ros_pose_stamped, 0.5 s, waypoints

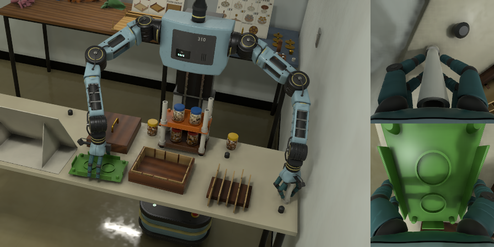R 515 -294 29, 1 0 -100, -100 -8 -1, 112, tips 19 -77 124, 19 80 122, -19 80 122, -19 -77 124. L 439 516 38, 0 0 -100, 53 -85 0, 26, tips 18 22 131, 19 -21 131, -19 -13 129, -19 14 129. Base. Camera 1829 273 1247, -82 -13 -56, -21 97 9
right_pose: {position: {x: 0.5151, y: -0.2936, z: 0.0293}, orientation: {x: -0.733, y: 0.680, z: -0.003, w: 0.002}}
right_gripper: {position: 0.1117}
right_thumb: {thumb_x: 0.0188, thumb_y: -0.0766, thumb_z: 0.1241}
right_index: {index_x: 0.0186, index_y: 0.0799, index_z: 0.1222}
right_middle: {middle_x: -0.0186, middle_y: 0.0798, middle_z: 0.1222}
right_ring: {ring_x: -0.0186, ring_y: -0.0770, ring_z: 0.1240}
left_pose: {position: {x: 0.4389, y: 0.5158, z: 0.0376}, orientation: {x: -0.962, y: -0.274, z: 0.000, w: 0.000}}
left_gripper: {position: 0.0264}
left_thumb: {thumb_x: 0.0183, thumb_y: 0.0218, thumb_z: 0.1307}
left_index: {index_x: 0.0186, index_y: -0.0208, index_z: 0.1310}
left_middle: {middle_x: -0.0186, middle_y: -0.0135, middle_z: 0.1288}
left_ring: {ring_x: -0.0186, ring_y: 0.0137, ring_z: 0.1285}
base: {forward: 0.0000, left: 0.0000, turn_left: 0.000}

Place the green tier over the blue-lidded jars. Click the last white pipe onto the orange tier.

right_pose: {position: {x: 0.5142, y: -0.2935, z: 0.0254}, orientation: {x: -0.733, y: 0.680, z: -0.004, w: 0.002}}
right_thumb: {thumb_x: 0.0188, thumb_y: -0.0513, thumb_z: 0.1332}
right_index: {index_x: 0.0186, index_y: 0.0385, index_z: 0.1341}
right_middle: {middle_x: -0.0186, middle_y: 0.0368, middle_z: 0.1342}
right_ring: {ring_x: -0.0186, ring_y: -0.0460, ring_z: 0.1340}
left_pose: {position: {x: 0.4420, y: 0.5162, z: 0.0380}, orientation: {x: -0.962, y: -0.274, z: 0.000, w: 0.001}}
left_gripper: {position: 0.0174}
left_thumb: {thumb_x: 0.0183, thumb_y: 0.0177, thumb_z: 0.1307}
left_index: {index_x: 0.0186, index_y: -0.0161, index_z: 0.1310}
left_middle: {middle_x: -0.0186, middle_y: -0.0163, middle_z: 0.1309}
left_ring: {ring_x: -0.0186, ring_y: 0.0168, ring_z: 0.1307}
base: {forward: -0.0001, left: 0.0000, turn_left: 0.000}
